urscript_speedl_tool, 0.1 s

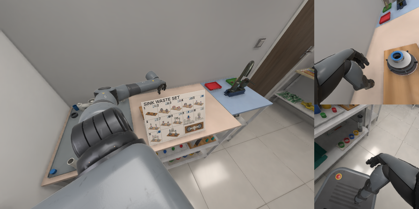R 152 984 -51, -52 85 9, 78 43 46, 96, tips 17 -13 122, 29 106 123, 6 107 125, -18 107 121. L 40 579 731, 2 100 6, -56 6 -82, 48, tips 16 -15 123, 26 -79 124, 6 -79 125, -13 -41 66. Base. Head 54 46. Camera 1519, 0 72 70, 100 0 0

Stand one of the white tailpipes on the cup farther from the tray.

speedl(in_tool([0.000, 0.000, 0.000, 0.00, 0.00, 0.00]), a=5) # right
rq_move(0) # right
set_thumb([0.000, 0.000, 0.000]) # right
set_index([0.000, 0.000, 0.000]) # right
set_middle([0.000, 0.000, 0.000]) # right
set_ring([0.000, 0.000, 0.000]) # right
speedl(in_tool([-0.037, 0.042, -0.004, 0.02, 0.02, -0.31]), a=5) # left
rq_move(127) # left
set_thumb([0.000, 0.000, 0.000]) # left
set_index([0.000, 0.000, 0.000]) # left
set_middle([0.000, 0.000, 0.000]) # left
set_ring([0.000, 0.000, 0.000]) # left
set_base([0.000, 0.000, 0.00])
set_head([0.00, 0.00])
